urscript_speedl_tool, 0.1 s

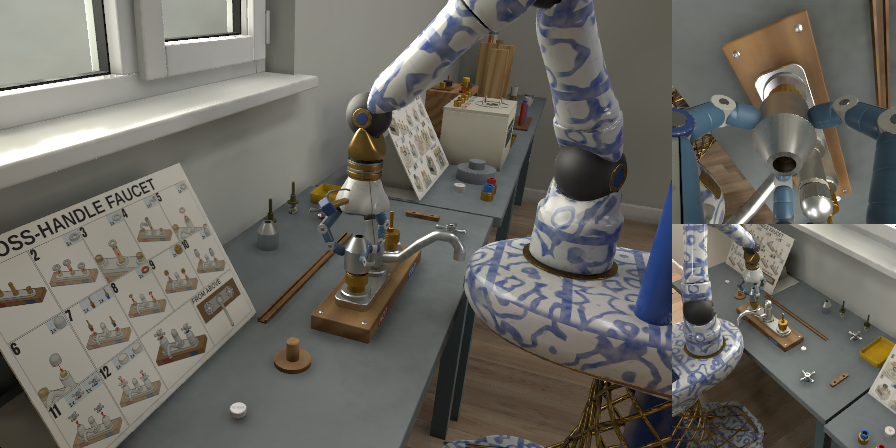R 60 435 902, -1 100 -2, -30 1 95, 43, tips 0 -29 133, 26 14 133, -26 14 132. Base. Camera 556, 2 38 92, 100 -5 0

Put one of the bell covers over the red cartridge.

speedl(in_tool([-0.003, 0.005, 0.113, 0.00, 0.00, 0.00]), a=5)
rq_move(204)
set_thumb([0.000, 0.000, 0.000])
set_index([0.000, 0.000, 0.000])
set_middle([0.000, 0.000, 0.000])
set_base([0.000, 0.000, 0.00])
